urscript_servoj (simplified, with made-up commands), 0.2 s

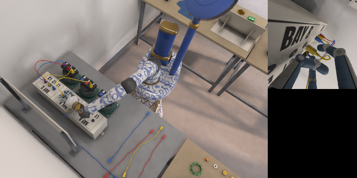R joints 8 65 -34 64 -47 59 111, 530 -475 169, -29 -89 -36, -9 -35 93, 34, tips 0 28 102, 20 11 146, -20 12 147. Torso joints 512. Base. Camera 963 143 1488, -47 -13 -87, -42 91 8
servoj([0.1418, 1.1270, -0.5922, 1.1131, -0.8122, 1.0286, 1.9348])
rq_move(195)
set_thumb([0.000, 0.028, 0.102])
set_index([0.020, 0.011, 0.146])
set_middle([-0.020, 0.012, 0.147])
set_torso([0.512])
set_base([0.000, 0.000, 0.0000])

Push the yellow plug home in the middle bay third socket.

servoj([0.1820, 1.0772, -0.5436, 1.1011, -0.7638, 1.0244, 1.8556])
rq_move(196)
